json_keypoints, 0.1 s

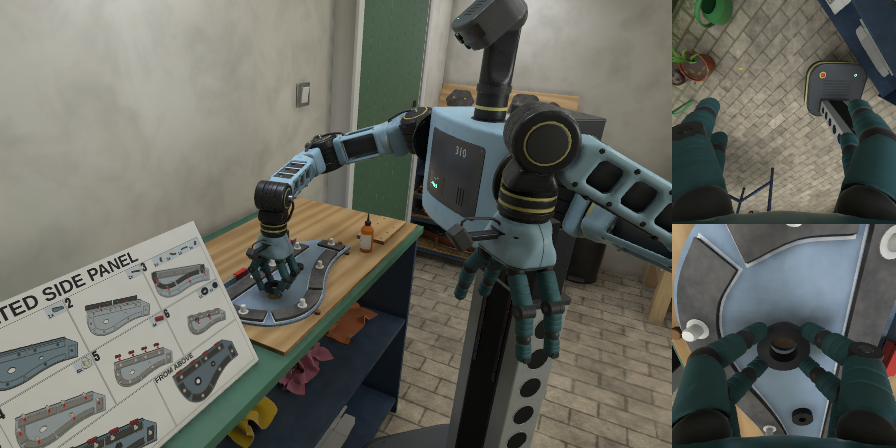R 450 -162 868, 0 0 -100, 70 -71 0, 28, tips 19 -22 130, 19 22 131, -19 22 131, -19 -23 131. L 272 410 1123, 0 0 -100, 0 -100 0, 112, tips 19 66 131, 19 -66 131, -19 -66 131, -19 66 131. Base. Camera 628 826 1444, -29 -88 -38, -96 29 5
{"right": {"points": [450.8, -162.1, 987.9, 433.6, -145.2, 868.0, 467.1, -179.2, 867.9], "thumb": [19.3, -21.6, 130.4], "index": [18.6, 22.4, 130.8], "middle": [-18.6, 21.6, 130.7], "ring": [-18.6, -23.3, 130.9]}, "left": {"points": [272.3, 410.4, 1243.2, 272.1, 344.5, 1123.2, 272.0, 476.2, 1123.2], "thumb": [18.6, 66.1, 131.0], "index": [18.6, -66.1, 131.1], "middle": [-18.6, -66.1, 131.1], "ring": [-18.6, 66.1, 131.0]}, "base": [0.0, 0.0, 0.000]}

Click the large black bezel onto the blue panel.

{"right": {"points": [451.5, -162.9, 974.1, 439.3, -151.0, 854.2, 462.6, -174.7, 854.1], "thumb": [18.8, -17.6, 128.9], "index": [19.1, 16.4, 128.8], "middle": [-18.1, 15.6, 128.7], "ring": [-18.1, -16.3, 128.9]}, "left": {"points": [272.3, 410.0, 1243.3, 272.1, 344.3, 1123.2, 272.1, 476.0, 1123.3]}, "base": [0.0, 0.1, 0.000]}
